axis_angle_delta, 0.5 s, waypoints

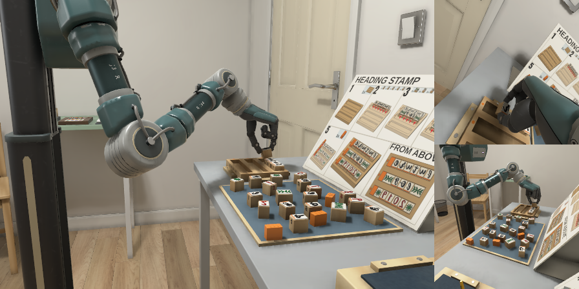R 511 -37 62, 17 2 -98, 98 2 17, 11, tips 15 28 124, 15 63 125, 7 45 63, -10 43 56, -22 42 51. Base. Camera 196 -936 263, 19 96 -20, 98 -19 0

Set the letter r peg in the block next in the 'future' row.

position: -0.2 0.0 -1.3; rotation: 0.10 -0.05 -0.99 0.4; gripper: 0.0; thumb: 0.2 2.1 -0.7; index: 0.3 -2.0 -0.7; middle: 0.0 0.0 0.0; ring: 0.0 0.0 0.0; little: 0.1 -0.1 0.1
base: 0.0 0.0 0.0
